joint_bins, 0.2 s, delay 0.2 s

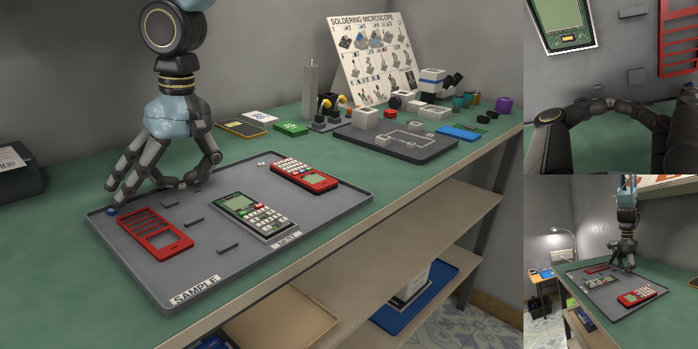R joints 58 84 28 86 -67 28 -47, 595 -387 13, 3 4 -100, 55 83 5, 8, tips 0 -17 157, 30 118 163, 0 14 160, -30 120 161. Torso joints 852. Camera 170 102 345, 41 -80 -44, -89 -46 0

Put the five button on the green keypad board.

124 117 118 139 136 118 155 11 128 128 128 128 128 128 128 128 128 128 128 128 128
